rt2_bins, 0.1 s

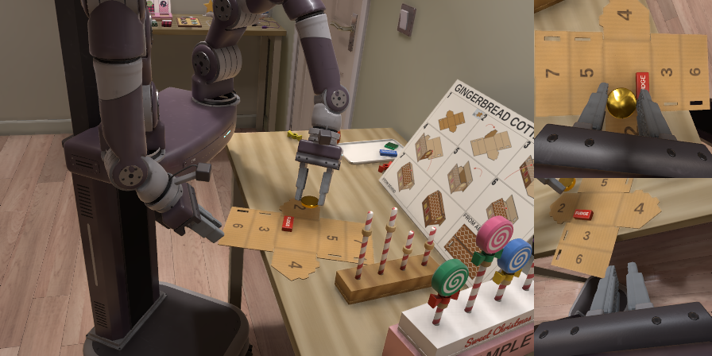R 281 -254 81, 47 49 -73, 60 -79 -14, 16. L 409 -34 71, 2 -48 -87, -100 -6 1, 41. Base. Camera 633 -950 633, -30 82 -48, 93 37 6

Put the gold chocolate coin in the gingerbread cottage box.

0 128 128 128 128 128 128 212 125 110 126 128 128 124 144 128 128 128
